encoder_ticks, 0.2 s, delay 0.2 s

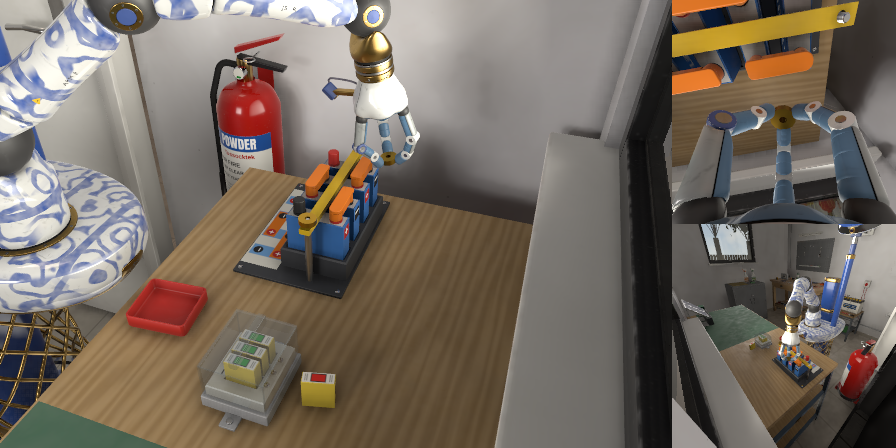R joints -12 44 26 64 -20 65 -15, 618 271 172, 17 9 -98, 62 77 18, 23, tips 0 -20 146, 16 9 145, -16 9 146. Torso joints 481. Base. Camera 825 -586 692, -26 75 -61, 94 33 0
1912,2546,2342,2773,1825,2791,1881,23,0,-20,146,16,9,145,-16,9,146,481,0,0,2048

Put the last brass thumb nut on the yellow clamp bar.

1955,2515,2448,2839,1751,2762,1488,8,0,-5,139,0,0,135,1,-2,136,482,0,0,2048
